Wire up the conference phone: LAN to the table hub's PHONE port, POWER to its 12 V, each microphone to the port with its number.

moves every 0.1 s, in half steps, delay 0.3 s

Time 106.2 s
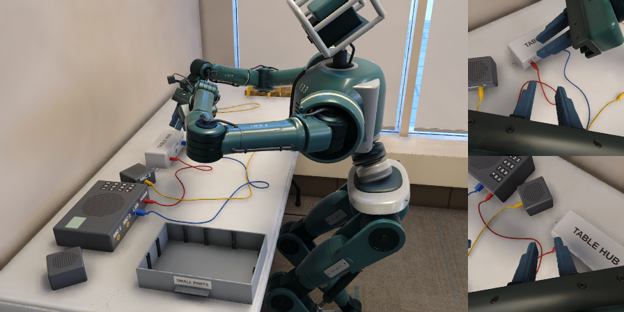C528 R447660615453581465440500580026e530644680 L464655597474575560592501539030e478615489

R579484567500514498500 L589504565496526499500e493488574
R580482569500514498500 L587508563495528497500
R580482569502514498500 L585520562496528499500
R580482569502514498500 L575544553496526499500
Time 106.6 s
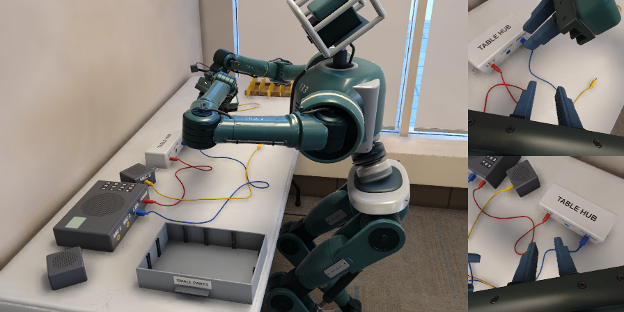C528 R463657628450581470448500586026e543642689 L482656609484577561597501523030e475614501

R580484569500514498500 L563570543496526499500
R580482569500514498500 L549588534496524499500
R580482569500514498500 L542596527496524501500
R579482567500514498500 L537596526498524500500e509548539
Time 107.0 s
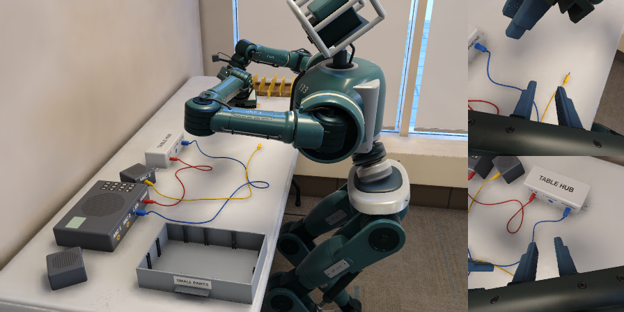C528 R481652643447582476458500591026e566634698 L500661622498580560600501502030e475614518

R579482567502514498500e633418461 L533592522498522500500
R579482567502514498500e620436447 L521556512498512500500
R575484563500514498500e603456442
R546488538 L500500500
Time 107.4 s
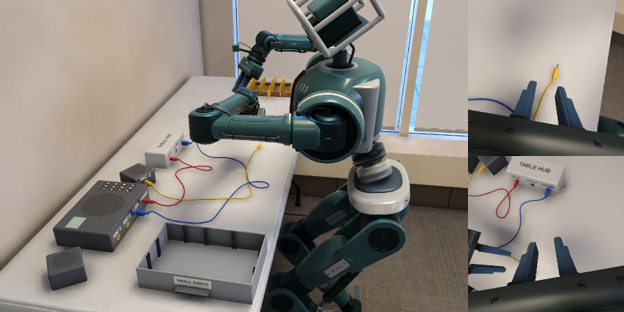C528 R498649658446582482469500595026e596617696 L510681629509582557599500483030e477626528

R515498514500502500500
hold
hold
hold
